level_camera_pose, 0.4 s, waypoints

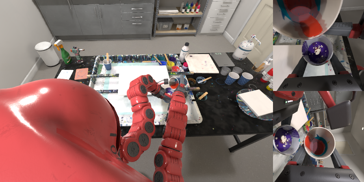R 251 565 528, 28 21 94, 27 -95 13, 61. L 209 679 495, 70 71 9, 12 0 -99, 59. Camera 818, 0 78 63, 100 0 0
R563641382528521594527405513061 L552670374570571509512500401059

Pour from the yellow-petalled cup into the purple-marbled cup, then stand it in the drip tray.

R566644383517544588556422528059 L552670374570571509512500401058
